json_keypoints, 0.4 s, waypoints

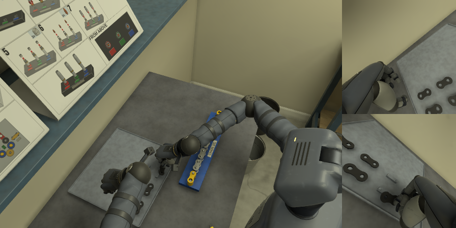R 539 -56 25, 1 0 -100, 97 23 1, 0, tips 21 44 80, 17 46 124, 6 43 74, -10 40 66, -22 39 60. L 549 181 162, 0 0 -100, -97 -23 0, 19, tips 15 -23 124, 16 -70 125, 6 -43 74, -10 -40 66, -22 -39 60. Base. Camera 121 435 1056, 42 -53 -74, -78 -62 1
{"right": {"points": [538.4, -55.5, 144.5, 529.4, -58.1, 24.5, 548.9, -53.5, 24.6], "thumb": [20.8, 44.1, 80.2], "index": [17.5, 46.2, 123.9], "middle": [5.8, 43.4, 74.0], "ring": [-9.9, 39.8, 66.0], "little": [-22.0, 38.6, 59.9]}, "left": {"points": [548.5, 181.3, 282.4, 530.4, 176.7, 162.3, 567.9, 185.7, 162.4], "thumb": [15.0, -23.2, 124.0], "index": [15.6, -70.3, 125.2], "middle": [6.1, -43.3, 74.0], "ring": [-10.2, -40.1, 66.1], "little": [-21.5, -38.7, 59.6]}, "base": [0.0, 0.0, 0.000]}

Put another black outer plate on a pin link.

{"right": {"points": [542.9, -67.0, 141.9, 533.7, -69.8, 21.8, 553.1, -65.2, 21.9], "thumb": [20.8, 44.3, 79.8], "index": [16.5, 52.3, 125.9], "middle": [5.8, 43.4, 73.9], "ring": [-9.9, 39.8, 65.9], "little": [-22.3, 38.3, 59.4]}, "left": {"points": [549.0, 181.1, 282.5, 530.8, 176.6, 162.4, 568.3, 185.6, 162.5], "thumb": [14.8, -23.1, 124.0], "index": [15.5, -70.0, 125.1], "middle": [6.0, -43.7, 73.5], "ring": [-10.2, -40.2, 65.7], "little": [-21.3, -38.6, 59.6]}}
